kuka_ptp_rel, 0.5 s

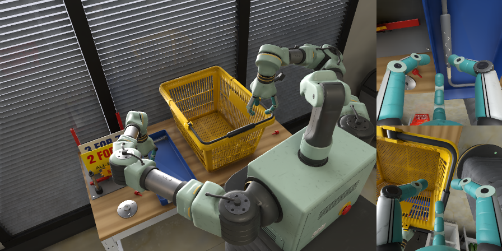R joints 95 45 -68 129 -131 139 62, 392 -202 313, 13 -2 -99, -86 50 -12, 47, tips 0 -31 147, 27 16 146, -27 16 146. L joints 86 26 -100 63 -115 92 -67, 618 213 89, 0 0 -100, 23 -97 0, 37, tips 0 27 147, 23 -13 147, -23 -13 147. Torso joints 315. Base. Camera -226 481 1054, 64 -37 -67, -57 -82 -8

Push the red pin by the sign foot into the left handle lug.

R: PTP_REL {A1 0.52, A2 15.63, A3 -3.96, A4 -11.81, A5 -2.21, A6 1.32, A7 -2.10}
R: GRIP(46.6)
L: PTP_REL {A1 -1.44, A2 5.76, A3 2.76, A4 6.41, A5 -3.39, A6 1.28, A7 31.29}
L: GRIP(37.2)
